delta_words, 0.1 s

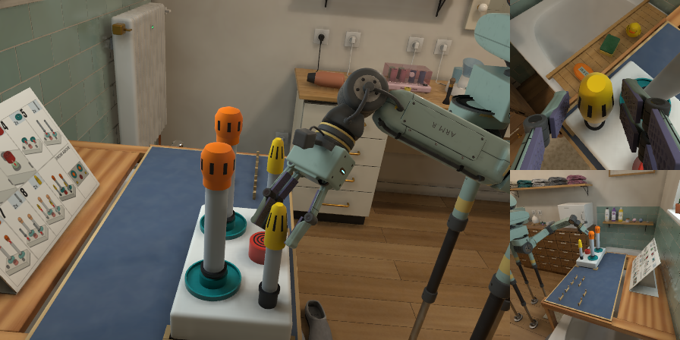R 66 372 540, -48 75 -45, -69 -1 72, 52. Base. Camera 603, 3 46 89, 100 -8 0

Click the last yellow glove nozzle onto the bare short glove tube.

R up 17 B500500500
